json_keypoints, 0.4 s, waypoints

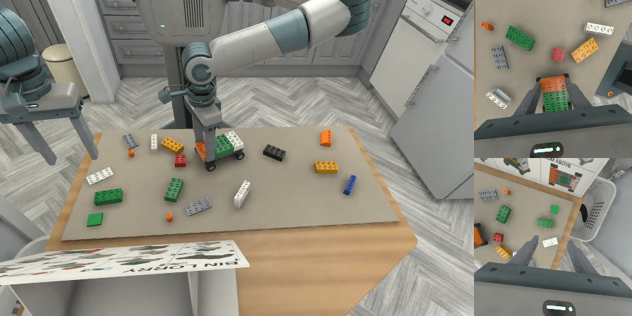R 650 -221 157, 1 0 -100, 15 -99 0, 76. L 546 67 61, 0 0 -100, -91 -42 0, 62. Base. Camera 1064 92 594, -67 9 -74, 8 100 5
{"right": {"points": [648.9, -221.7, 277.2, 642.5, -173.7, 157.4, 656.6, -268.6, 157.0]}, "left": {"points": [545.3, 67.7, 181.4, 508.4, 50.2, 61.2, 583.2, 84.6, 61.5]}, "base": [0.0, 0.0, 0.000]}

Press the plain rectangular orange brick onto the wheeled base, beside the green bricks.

{"right": {"points": [649.6, -221.3, 278.1, 643.1, -173.5, 158.2, 657.3, -268.3, 158.0]}, "left": {"points": [545.5, 68.5, 180.2, 512.8, 53.5, 60.1, 578.5, 83.7, 60.3]}, "base": [0.1, 0.0, -0.001]}
